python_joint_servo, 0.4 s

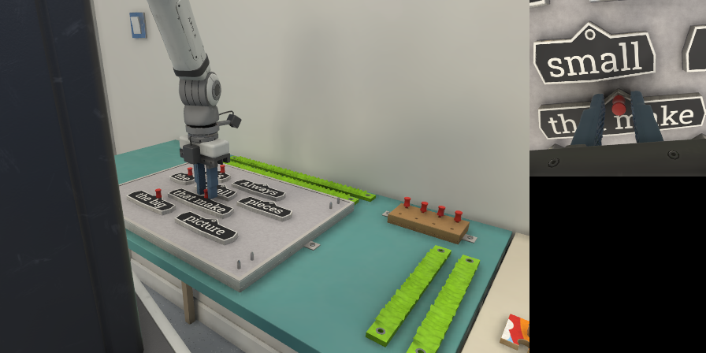R joints 55 32 118 0 29 22, 326 -379 844, 0 -1 -100, -97 -24 0, 26. Torso joints 482. Base. Camera -386 -16 1183, 75 -55 -36, -59 -81 0
arm.servo_j([0.957, 0.563, 2.059, -0.005, 0.515, 0.380])
arm.gripper.move(0.026)
torso.move(0.482)
base.move(0.000, 0.000, 0.000)

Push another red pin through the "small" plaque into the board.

arm.servo_j([0.988, 0.519, 2.045, -0.003, 0.574, 0.347])
base.move(0.000, 0.000, 0.001)
